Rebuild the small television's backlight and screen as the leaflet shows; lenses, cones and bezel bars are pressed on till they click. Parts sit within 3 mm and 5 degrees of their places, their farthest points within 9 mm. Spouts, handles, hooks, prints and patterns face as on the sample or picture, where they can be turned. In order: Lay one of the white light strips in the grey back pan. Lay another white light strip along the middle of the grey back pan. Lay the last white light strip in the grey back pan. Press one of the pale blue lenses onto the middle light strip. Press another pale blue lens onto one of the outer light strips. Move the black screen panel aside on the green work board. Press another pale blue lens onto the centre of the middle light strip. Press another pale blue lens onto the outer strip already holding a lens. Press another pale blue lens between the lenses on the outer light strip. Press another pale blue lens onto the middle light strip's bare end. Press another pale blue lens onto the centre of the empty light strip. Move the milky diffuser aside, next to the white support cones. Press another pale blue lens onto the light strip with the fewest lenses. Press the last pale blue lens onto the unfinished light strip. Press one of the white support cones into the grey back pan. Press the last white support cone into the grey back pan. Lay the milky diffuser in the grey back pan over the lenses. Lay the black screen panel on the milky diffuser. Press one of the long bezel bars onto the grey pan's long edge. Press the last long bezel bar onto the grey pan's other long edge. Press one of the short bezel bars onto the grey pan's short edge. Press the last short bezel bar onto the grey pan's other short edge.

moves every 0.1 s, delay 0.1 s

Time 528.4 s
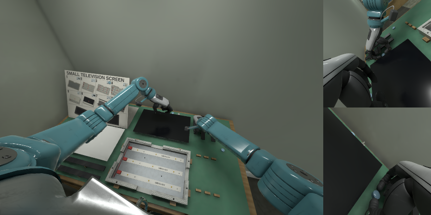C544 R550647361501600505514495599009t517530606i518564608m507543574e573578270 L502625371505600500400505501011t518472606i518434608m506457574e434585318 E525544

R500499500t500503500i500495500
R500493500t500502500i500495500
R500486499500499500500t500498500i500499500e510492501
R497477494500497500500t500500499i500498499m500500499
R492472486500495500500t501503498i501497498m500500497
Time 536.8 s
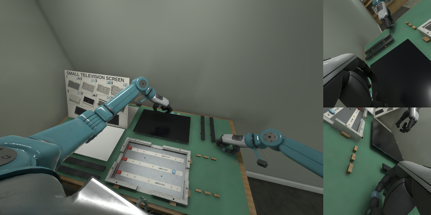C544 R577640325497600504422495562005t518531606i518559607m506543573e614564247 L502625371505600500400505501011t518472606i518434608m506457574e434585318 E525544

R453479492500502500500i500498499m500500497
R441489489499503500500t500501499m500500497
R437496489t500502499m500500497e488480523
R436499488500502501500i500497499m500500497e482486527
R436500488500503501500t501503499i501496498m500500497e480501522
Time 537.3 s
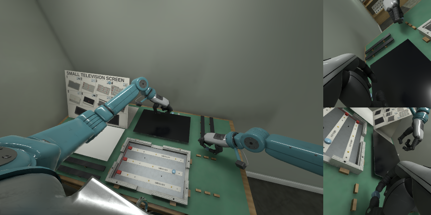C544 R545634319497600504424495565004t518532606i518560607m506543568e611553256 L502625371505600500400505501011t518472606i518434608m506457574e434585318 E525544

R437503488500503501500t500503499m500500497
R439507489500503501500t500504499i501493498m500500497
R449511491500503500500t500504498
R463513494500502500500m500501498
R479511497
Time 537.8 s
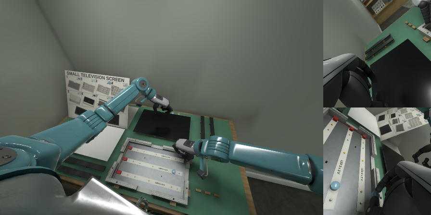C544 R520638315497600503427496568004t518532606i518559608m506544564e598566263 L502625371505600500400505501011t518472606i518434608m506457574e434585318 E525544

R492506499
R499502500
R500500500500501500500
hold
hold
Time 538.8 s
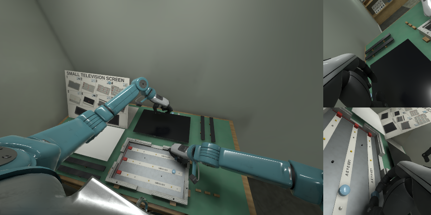C544 R518646314496600503427495568005t518533607i518559608m506545563e595572262 L502625371505600500400505501011t518472606i518434608m506457574e434585318 E525544

R501510500
R501510500
R501509500
R501504500
R501500499e502497501
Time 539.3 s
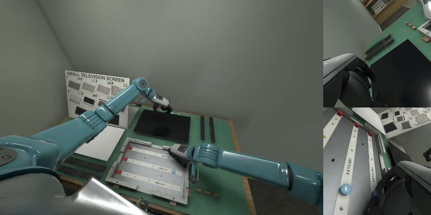C544 R518647315496600504427494568005t518533606i519559608m506545562e595573262 L502625371505600500400505501011t518472606i518434608m506457574e434585318 E525544

R501500499e501497501
Re501499500
R501500500
hold
hold
R501500500t501505498i501494497 L493501501501493501500t500499500i500501500
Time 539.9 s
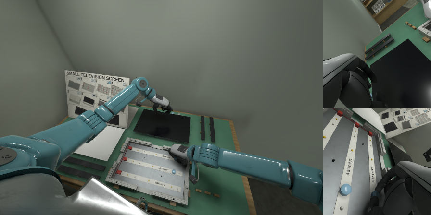C544 R518646314496600503427495568005t518533606i519559609m506545562e595572262 L502625371505600500400506501011t518472606i518434608m506457574e434585318 E525544

R501499500t500500499i500499500 L484503501503485502500t500496499i500504499m500500498
Rt500499500i500501500 L474505501505477504500t500498500i500502500m500499500
R501497500t500498500i500502500 L469506502506472505500t500500501i500500501m500500501
R501489501t500497501i500502500 L466505503507469505500t500501501i500499501m500500501
R503478503500502500500t500497500i500502499 L466505503507468504500i500499500
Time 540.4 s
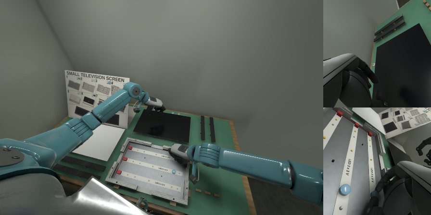C544 R518644314496600503427495568008t518531607i519561609m506545562e596570262 L488627373496600509408500460009t518470607i518436608m506456574e419589309 E525544

R510469512500510501500t499496500i499506499m500499504 L467506503507467504500
R519467522500518503500t499498500i499505499m500499506 L468507503507467505500
R526475529499524503500i499503499e509495496 L470508503507467505500
R530486533499526503500m500500506e504499498 L471510503506467505500
R533494538499528503500m500500505e499504498 L469515504506467505500
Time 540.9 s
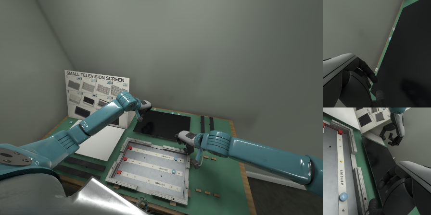C544 R528630326493600504453493588013t517528607i518566608m506544569e600566261 L471631374481597515447502416009t518470607i518435608m506456574e413594299 E525544

R535498540499529503500m500499505e495506500 L469519504506469505500
R535502539499529503500e491508503 L476518503505476505500
R535505538500529503500e488509505 L485514502504483504500
R532511536500527503500m500500501e484510507 L494507501502491502500
R529517533500524502500e480510509 L498503500
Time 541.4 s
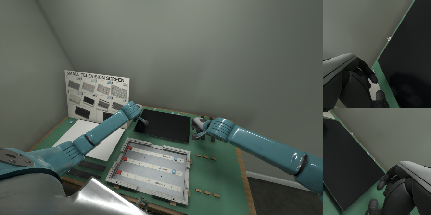C544 R548633348490599507508494599012t517528607i517566608m506543574e595570263 L460638376470594513482508402009t518470607i518435608m506456574e418600294 E525544

R521519525500519501500
R513516516500514501500
R506509507
R502504502
R500501500
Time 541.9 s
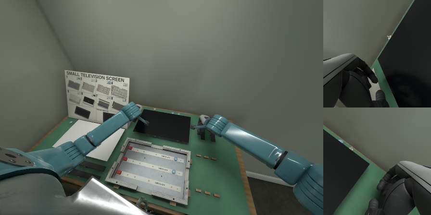C544 R553638354489599508525495597012t517528607i517566608m506543574e589574265 L460638376469594513482508402009t518470607i518435608m506456574e418600294 E525544

hold
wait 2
R499503501t500502499i500498500 L499504500500499500500
R499506502t500503499i500498499 L498509500500498501500
R499506501499500501500t500501500i500499500 L498512500
R499505500t500503499i500497499m500500499 L499511500
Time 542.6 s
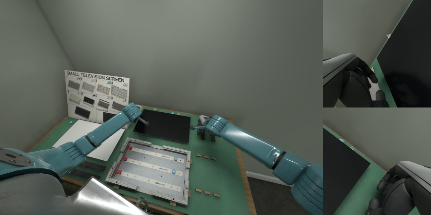C544 R553640354489599508525495597010t517529606i518565607m506543574e588575265 L459640376469594512484507402009t518470607i518435608m506456574e419601294 E525544

R500505500500500500500t501506498i501494498m500500497 L500509500
R500505500t500499500i500500501m499500500 L501506500499500499500
R500505500t500498501m500500501 L504503499499500495500
R500505500m500500502 L507501499498500491500
R500505500i500501500 L508500498498500489500
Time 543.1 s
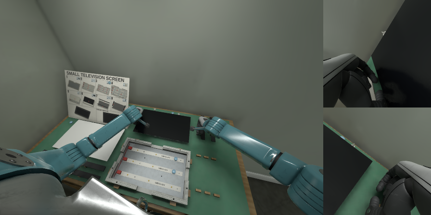C544 R553643354489599507525495597008t518530606i518564608m506543574e586576265 L460644375473596511484507402009t517470607i518435608m506456574e419601293 E525544

R500505500 L509500498498500489500
R500505500 L510500498497500489500
R500505500 L512500498497500489500
R500505500 L512500497498500489500
R500505500 L511501497498501490500t502501499
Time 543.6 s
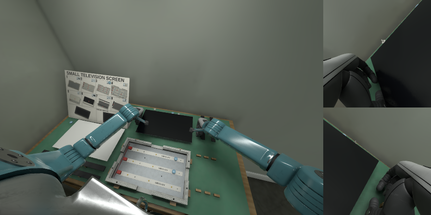C544 R553645354489599508525495597009t518530606i518564608m506543574e585577265 L466644374493600507485505401009t516470607i518435608m506456574e418602291 E525544

L507504499498503494500
R498501501 L503506502499506498500
R494500502 L504505501t502500500
R491500502 L506502499500502500500
R492500502 L508500498
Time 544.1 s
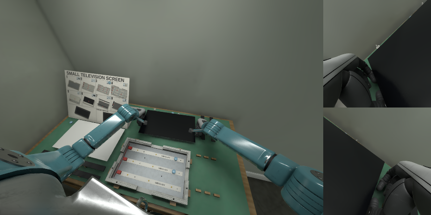C544 R551646355489599508525495597009t517530606i518564608m506543574e583578266 L470646374500600505479505402010t518471606i518435608m506456574e418602291 E525544

R492500502 L508500498t501500501
L507501498
Rt504499500 Li500501500
hold
Rt505499500
Rt506499500
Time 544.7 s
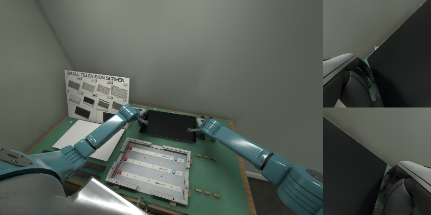C544 R551647355489599507525495597009t515529606i518564608m506543574e583578266 L470646374501600505480505402010t517471607i517435608m506456574e419602291 E525544

R492494500 L505495498
R492485500t507499500 L505486498i500502499
R495477498 L509478495t503500500
R500474493e518488498 L514474489
R508478483501500501500t507500500i500501500e527490490 L522478480
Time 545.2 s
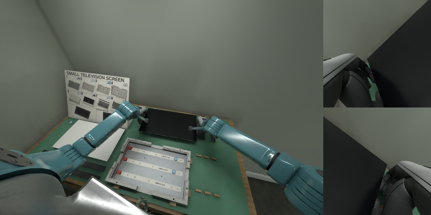C544 R552639353489599508525495597010t516529606i518564608m506543574e588575265 L472639372501600504480505402010t517471607i517435608m506456574e418601292 E525544

R518488472e534496479 L532487470501501501500
R526496465500500502500e537499470 L540494461501501502500
R529500461t508500500e537499466 L543497457
R529500460500501502500e535498463 L543497457500501501500t504500500i501502499
R528500460500501502500e532497461 L543497457500501501500
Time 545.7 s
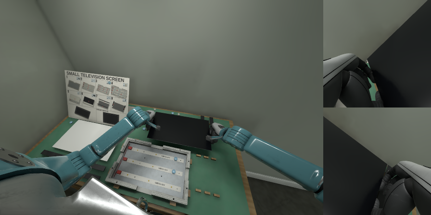C544 R569638335487599508525495597010t517529606i518565608m506543574e608573248 L488635355498600505480505402010t517471607i517435608m506456574e426607287 E525544

R529499461e528494460 L544496456500501502500t504500499
R529500460500500502500e525492459 L544497456i501502499
R529500460t508500501e522490458 L544497456501501501500t505500499
R528500461500500502500e519489458 L544496456501501501500t505500500e532506491
R528500461500501502500e516487459 L544496456i500502499e532503497
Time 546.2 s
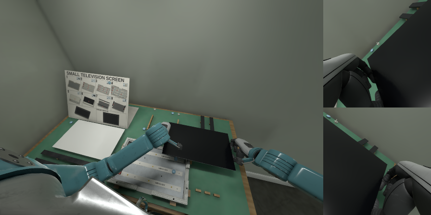C544 R588639314485598509525495597010t517529607i518565608m506543574e622569225 L508635334496600506479505402009t517470606i518435607m506456574e440612280 E525544

R528500461500501502500t509500500e514485459 L544497457500501502500e535503494
R528500461501500502500t509501499e511484460 L543497456e539503488
R528500461501500502500i500500501 L544496456501500501500t506501500e541501484
R527500461500500502500 L544496456501500501500e541498485
R527500462500501502500 L543495457e539494496
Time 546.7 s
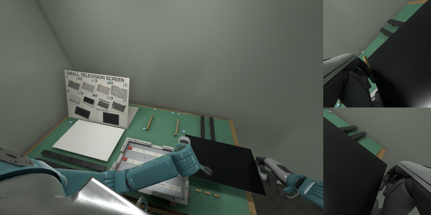C544 R607640292483598510525495597010t517529607i517565608m506543574e628559203 L527634313493600507479505402009t516471606i518435607m506457574e457613275 E525544

R523503467500501502500 L539499461500501501500i501502500e534491506
R516508475 L532506469e528490510
R507514486500500501500t509502499i500500499 L523513479t507500501e518492510
R499521495 L514520488500500500500e510495509
R494522501 L509521494e505496509
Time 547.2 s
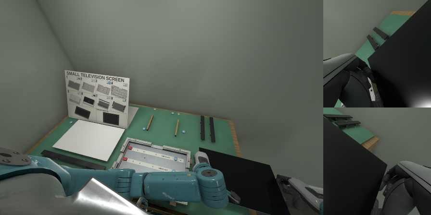C544 R618646279481598510525495597010t517529606i517565608m506543574e628556195 L539639300492599507478505402010t517471607i518436608m506457574e466609279 E525544

R492519503 L507519497t508500500e504496510
R491513504 L507514497e504496508
R491509505 L506509497
R491505505i500499500 L506504497
Lt508499499
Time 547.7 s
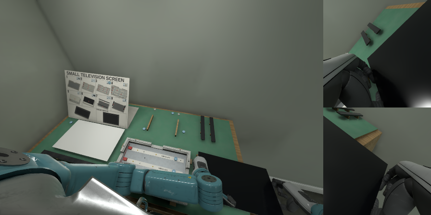C544 R619654279481598510525495597009t517530606i518565608m506543574e627560197 L539646300492599507478505403010t517471607i518436608m506457574e465609283 E525544

L506501497
hold
hold
R498500501t509499500i500501500 L500500500t508501500i500500499
R505501498i500502500 L495499503t508502500i500499500
R509500498t508498500 L493499504i500499500
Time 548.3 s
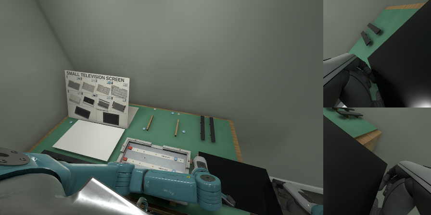C544 R620654278480598510525495597010t522529606i518565608m506543574e627560197 L538646300493600506477505403010t521471606i518436607m506457574e464609283 E525544

R509499498t504498499 L493499503t504502500i500498501
R506497499500501499500t501498500 L495497501
R503494499t498499500 L498494501t496501500
R501487500t493500501 L500484502t494500500
R499478501t493501500 L500473505t494499500
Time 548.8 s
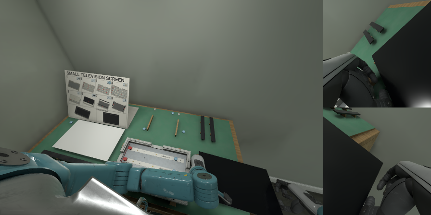C544 R622651278481598510526495597013t523527606i518566608m506543574e628557197 L536643301492599507478505403013t521473606i518434608m506457574e463609284 E525544

R492468505499500498500t494500500 L497466520500500499500t496499500e501492518
R484460511498501496500t497500500 L495464538499501497500e495489528
R474459518498501495500 L493466550499502497500
R469461522499500494500 L492468554499502497500
R466464524499500493500 L493469554499502497500
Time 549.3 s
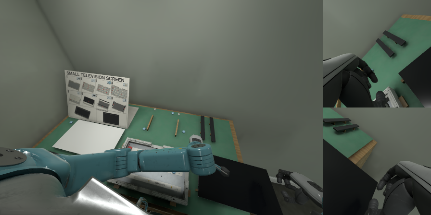C544 R613632284488599508526495596013t517527606i518566608m506543574e629551195 L534625321497600505476505403012t517472606i518434608m506457574e461603297 E525544

R465466524498501493500 L494471551500502496500
R466468524498501493500 L494477540500502497500
R468470522498501494500e502500533 L496484528500501498500
R475477517498501495500 L498492515
R484485511499500497500
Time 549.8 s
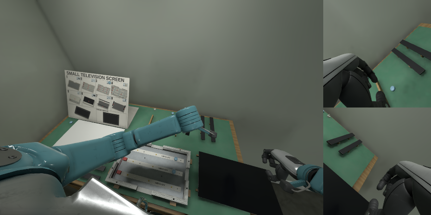C544 R597616296500600505527495596013t517527606i518566608m506543574e629552210 L532614339501600505474505404012t517472606i518434608m506457574e458597306 E525544

R492493506
R497498502500500499500
hold
R500500500500500500500
hold
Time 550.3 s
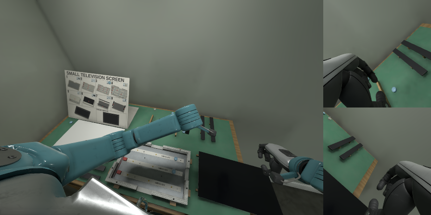C544 R594614297502600505527495596013t517527606i518566608m506543574e629552213 L532614339501600505474505404012t517472606i518434608m506457574e458598306 E525544

R501503500e499508497 L500503500e502505497
R500510500e498527495 L501510500e507519487
R500519500e496543493 L501518500e512533479
R500523500e495549493 L500523500e514538476
R501522500500500500500e495547494 L500522500e515536476
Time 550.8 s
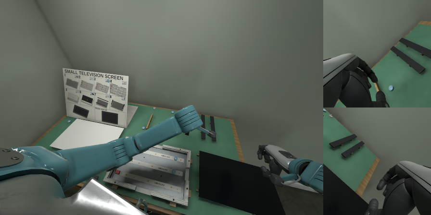C544 R594615296501600505527495596013t517527606i518566608m506543574e627561208 L531615337501600505474505404012t517472606i518434608m506457574e461603297 E525544

R500516500e494542495 L500516500e516530477
R500507500e493532495 L500507500e515519478
R500501500e495517497 Le510508485
hold
hold
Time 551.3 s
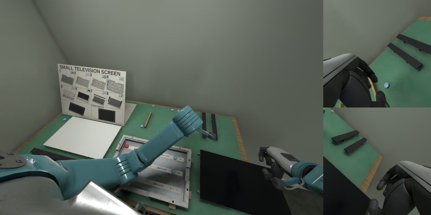C544 R593614294502600505527495596013t517527606i518566608m506543574e624570205 L530614336501600505474505404012t517472606i518434608m506457574e467607286 E525544

hold
R491502508500499500500t500501500i500499500 L490501506500501500500
R481503517500497500500 L479500513500502500500e478501512
R470505528500496500500 L467501523500504500500e460496526
R463506535500495500500 L460501531500505500500e451492529
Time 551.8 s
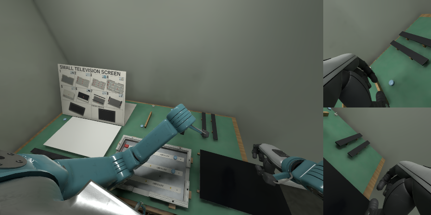C544 R584616303501600505523495597011t517528606i518566608m506543574e621575214 L520614343501600505470506405012t517472606i518434608m506457574e457606292 E525544

R458506539500494500500 L457500537500505500500e455492522
R457506540500494500500 L456500537500505500500e460493514
R457507540501494500500 L452501527500506500500
R457507540501494500500 L448501514500506500500
R456507539501494500500 L445500498500505500500
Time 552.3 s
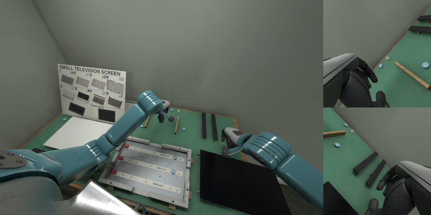C544 R563619322500600505513495599011t517528606i518566608m506543574e606584239 L498614356502600505461505408012t517472606i518434608m506457574e433603297 E525544

R456506539501494500500 L445500488500505500500
R457507540500494500500e465498539 L446501486500505500500
R458508540500494500500 L449501488500505500500
R459511538501494500500 L459500493499504500500
R462514535501494500500 L472500496
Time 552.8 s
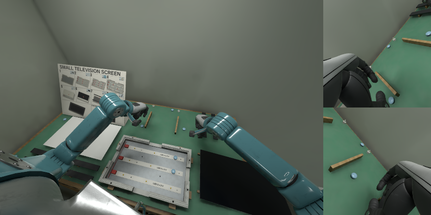C544 R541623342500600505502495600011t517528606i518566608m506543574e586584259 L471614350503600505453506412012t517472606i518434608m506457574e407599285 E525544

R472514527501496500500 L486500498500501501500
R482513518501497501500
R492508508
R498503502
hold
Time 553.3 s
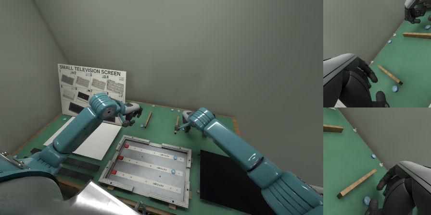C544 R531628351500600505497495600011t517528606i518566608m506543574e576583264 L467614350502600505453505412012t517472606i518434608m506457574e404597283 E525544

hold
R500500500
R500502500
R501511500
R502520500499500499500
R501521500
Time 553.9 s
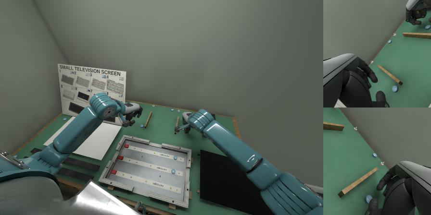C544 R532632351500600505497495600011t517528606i518566608m506543574e575584264 L467614350502600505453505412012t517472606i518434608m506457574e404597284 E525544

R500515500
R500508500
R500503500
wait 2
R500501500t500504500i500495500
R500500500
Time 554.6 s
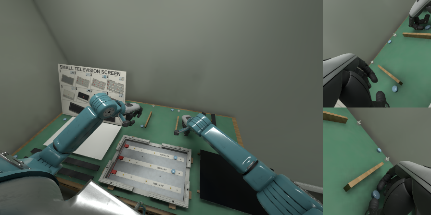C544 R532636351500600505497495600011t517528606i518566608m506543574e573585263 L467614350502600505453505412012t517472606i518434608m506457574e404598284 E525544

Ri501495500
R500499500t501503500i501495500
R500494500i501495500
R500487500t500499500i500499499e505493503
R497478497500498500500t500501498i500498497m500500498
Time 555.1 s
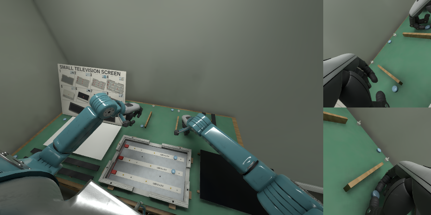C544 R532634351500600505497495600005t518532607i518559609m506543574e574584264 L467614350502600505453505412012t517472606i518434608m506457574e404597284 E525544

R492473491500495500500t500504497i500496496m500500497
R481475478500490500500i501496498m500500497
R470480467500484500500t501505499i501495499m500500497
R464490460499481500500t500504499m500500497
R462497458499481500500i501494498m500500497e505506494
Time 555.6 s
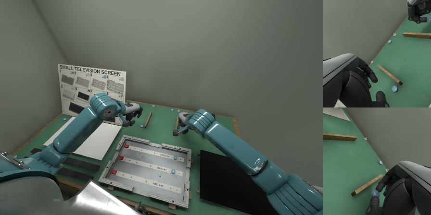C544 R520623338499600505476495597004t518533606i519559608m506543570e579584262 L467615350502600505453505412012t517472606i518434608m506457574e404598284 E525544

R461500457499481500500t500505497i501493497m500500497e503506495
R461500457500481500500e500506495
R461500457500480500500m500500497
R462501457499481501500
R463506459499481501500m500500497
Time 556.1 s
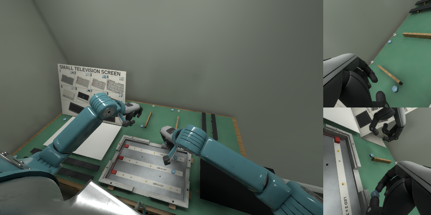C544 R500623315498600505444495583003t518533606i518559608m506544565e579588259 L467614350502600505453505412012t517472606i518434608m506457574e404597284 E525544

R467511463499482500500
R475513472499486500500
R483511482500491501500m500501499
R492507492
R498503498500498500500
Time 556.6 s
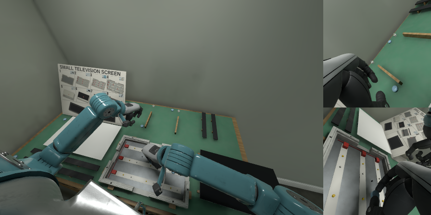C544 R488628302496600504428495569004t518533606i518559608m506544563e575591258 L467614350502600505453505412012t517472606i518434608m506457574e404598284 E525544

R500501500
hold
hold
R501510500t501508496i502491495
R502518500500501501500t501509495i502490494
